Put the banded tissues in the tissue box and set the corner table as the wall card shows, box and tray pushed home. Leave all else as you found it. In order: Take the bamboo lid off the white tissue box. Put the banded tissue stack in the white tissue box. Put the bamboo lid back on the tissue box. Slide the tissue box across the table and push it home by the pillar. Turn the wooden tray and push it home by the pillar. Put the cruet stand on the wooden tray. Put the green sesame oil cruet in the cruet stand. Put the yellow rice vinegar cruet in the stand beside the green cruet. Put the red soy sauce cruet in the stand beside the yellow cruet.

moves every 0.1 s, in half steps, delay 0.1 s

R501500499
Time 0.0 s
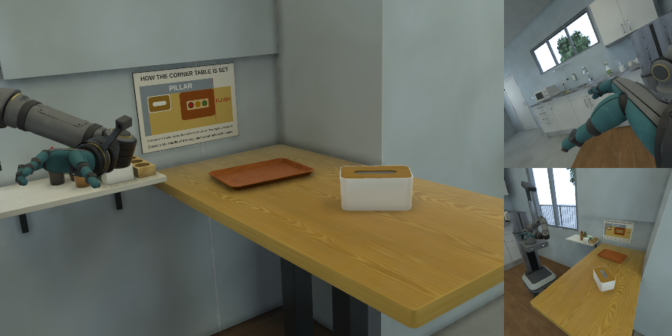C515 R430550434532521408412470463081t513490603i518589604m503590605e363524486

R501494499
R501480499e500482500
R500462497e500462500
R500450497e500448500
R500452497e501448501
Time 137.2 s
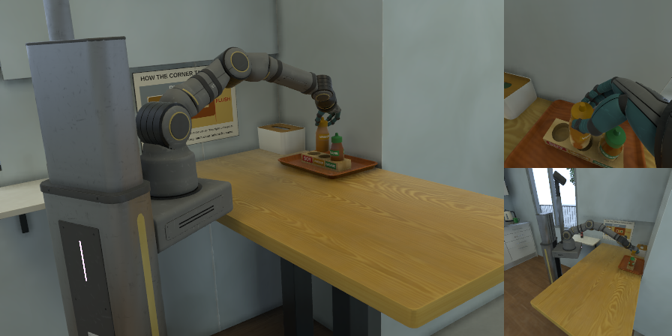C515 R559579668468576557587501549029t514517604i519559605m504558605e489524586

hold
hold
hold
hold
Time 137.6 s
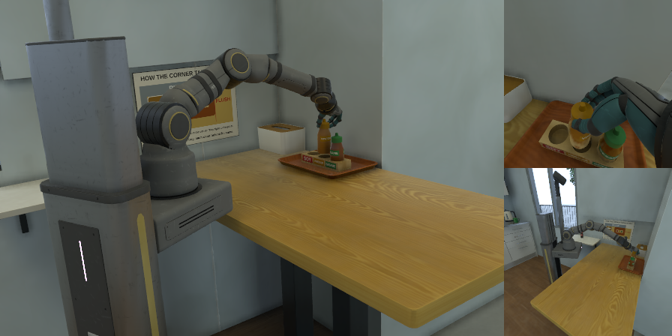C515 R560580668470575558589500546029t514517604i519559605m504558605e489524586

hold
R499498499
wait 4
R500502500499500499500
R500506500494500497500
R500510500493500496500
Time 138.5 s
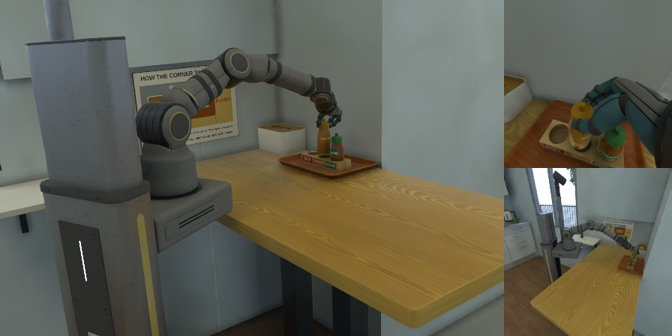C515 R560580668470576558589500546029t514517604i519559605m504558605e489524586

R500512500493500496500
R500512500
R500514500
R500512500
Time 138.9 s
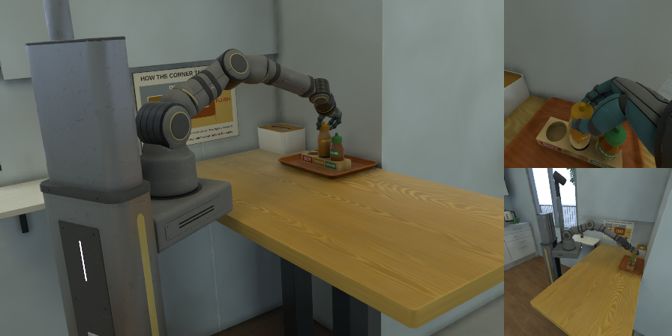C515 R560582668472578555589499546029t514517604i519559605m504558605e488525587

R501512499t502527491
R501512499
R501512499
R500512500
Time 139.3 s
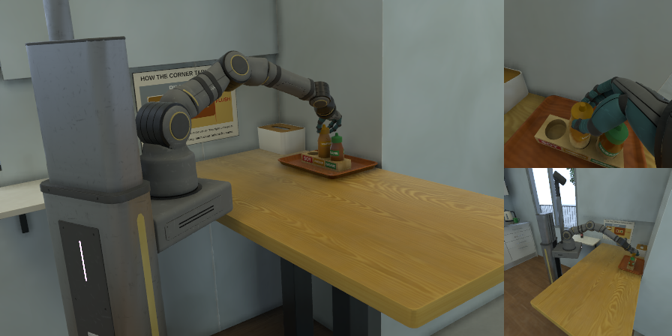C515 R560585668472579555589499546029t514517604i519558605m504558605e489526588

R499512499
R499514499
R500514497
R501514499
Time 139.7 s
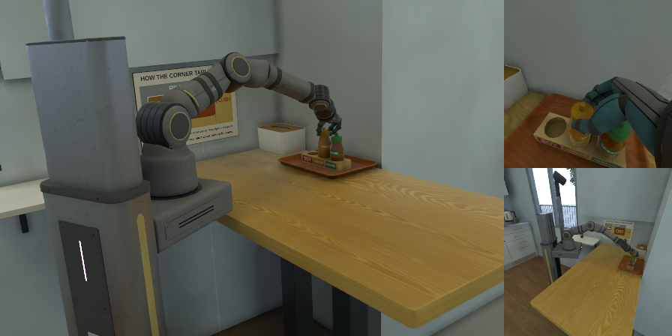C515 R560587668472578555589499546029t514517604i519558605m504558605e489527588

R501510499
R500506500
hold
hold
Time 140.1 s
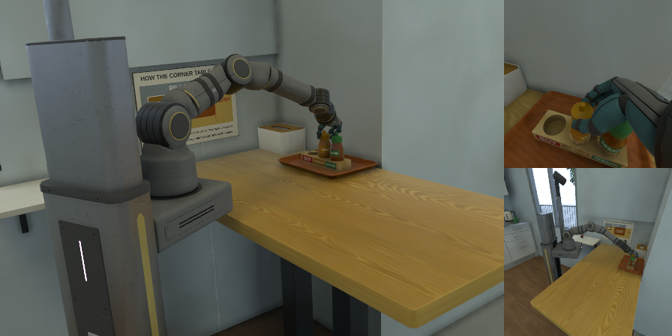C515 R560590668472578555589499546029t514517604i519558605m504558605e490528588

hold
Rt500514497i499491498m500495499
R501498499t500501500i500499500m500499500
Rt500499500i500501500m500501500
R502494496t500499500i500502500m500502500
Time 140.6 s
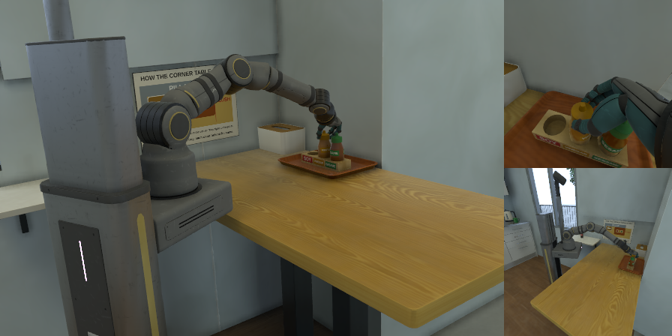C515 R560590668472578555589499546030t513516605i519559605m504559605e490528588

R504484490t500499500i500502500m500502500
R509468480t500498500i500502500m500503500
R513452471t500494500i500508500m500508500
R514444465500498500500t500489500i499513500m500513500
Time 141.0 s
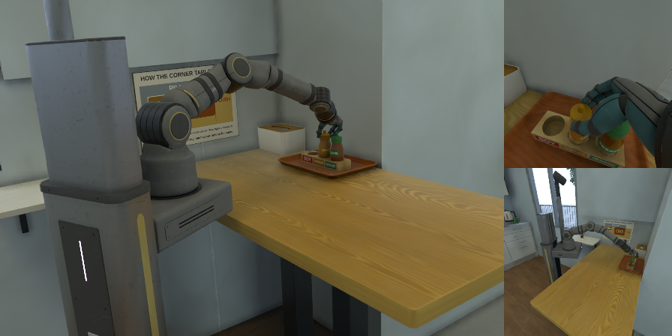C515 R561587667472578555589499546035t513514605i519562606m504562606e489526587

R495446466503492497500t500491500
R467458471506484497500
R427472478507476496500
R397482485509472497500
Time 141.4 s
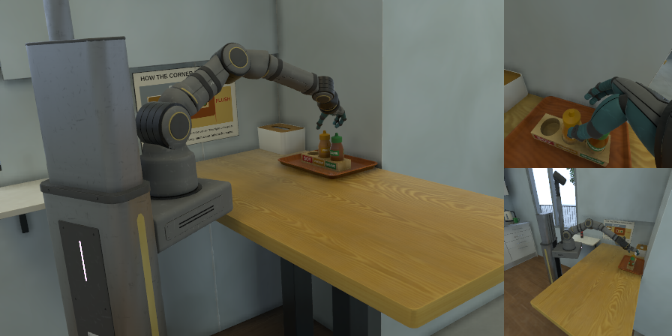C515 R560579662471578555587498549057t513504605i518574606m504574606e488519584

R374490490507470499500
R364494491507472499500
R362496491504472499500
R362496491504474499500
